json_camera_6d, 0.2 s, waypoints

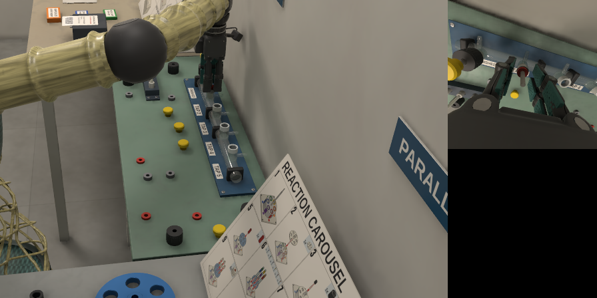R -36 -185 1616, -7 82 57, 20 57 -79, 36. Camera 881, 7 -81 -58
{"arm": {"position": [-0.036, -0.185, 1.616], "rotation": [0.977, -0.065, 0.204, 0.204, 0.574, -0.793], "gripper": 0.036}}

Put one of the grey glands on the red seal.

{"arm": {"position": [-0.035, -0.202, 1.604], "rotation": [0.977, -0.066, 0.204, 0.205, 0.573, -0.794], "gripper": 0.036}}
